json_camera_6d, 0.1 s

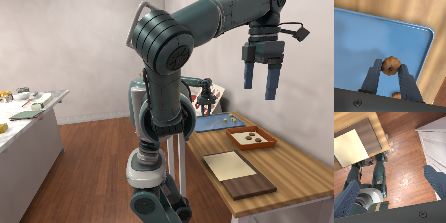R 244 -60 523, 5 94 33, 5 33 -94, 110. L 257 16 1305, 5 94 34, -99 10 -13, 29. Base. Camera 563, -5 -94 -33
{"right": {"position": [0.244, -0.060, 0.523], "rotation": [0.997, -0.067, 0.027, 0.048, 0.332, -0.942], "gripper": 0.110}, "left": {"position": [0.257, 0.016, 1.305], "rotation": [0.158, 0.331, -0.930, -0.986, 0.100, -0.132], "gripper": 0.029}, "base": [0.000, 0.000, 0.000]}

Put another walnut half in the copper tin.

{"right": {"position": [0.244, -0.060, 0.523], "rotation": [0.997, -0.067, 0.027, 0.048, 0.332, -0.942], "gripper": 0.110}, "left": {"position": [0.292, 0.028, 1.267], "rotation": [0.158, 0.328, -0.932, -0.986, 0.102, -0.131], "gripper": 0.027}, "base": [0.000, 0.000, 0.000]}
